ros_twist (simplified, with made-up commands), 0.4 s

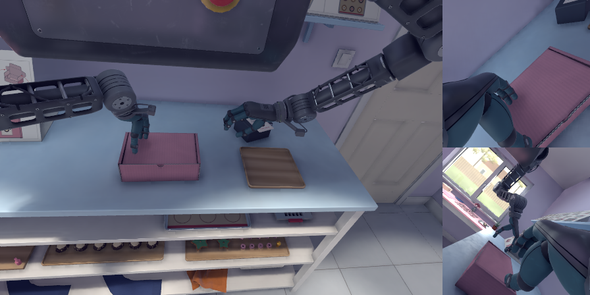R 220 -208 181, 12 62 -77, -4 78 63, 40, tips 15 21 124, 23 76 125, 6 75 125, -10 41 65. L 226 79 127, -15 4 -99, -97 21 15, 72, tips 15 -4 124, 21 -93 125, 4 -91 126, -12 -90 121. Base. Camera -376 -10 624, 74 -21 -64, -16 -98 13

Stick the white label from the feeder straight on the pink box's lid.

right_twist: {linear: {x: 0.082, y: -0.195, z: -0.013}, angular: {x: -0.14, y: 0.23, z: -1.11}}
right_gripper: {position: 0.029}
right_thumb: {thumb_x: 0.000, thumb_y: 0.008, thumb_z: -0.001}
right_index: {index_x: 0.000, index_y: -0.010, index_z: 0.000}
right_middle: {middle_x: 0.000, middle_y: -0.007, middle_z: -0.001}
right_ring: {ring_x: 0.000, ring_y: -0.001, ring_z: -0.003}
left_twist: {linear: {x: 0.049, y: 0.039, z: 0.010}, angular: {x: 0.04, y: 0.01, z: -1.10}}
left_gripper: {position: 0.059}
left_thumb: {thumb_x: 0.000, thumb_y: -0.018, thumb_z: 0.000}
left_index: {index_x: 0.000, index_y: 0.016, index_z: 0.000}
left_middle: {middle_x: 0.001, middle_y: 0.010, middle_z: -0.002}
left_ring: {ring_x: 0.000, ring_y: 0.008, ring_z: 0.000}
cmd_vel: {linear: {x: 0.000, y: 0.000}, angular: {z: 0.000}}
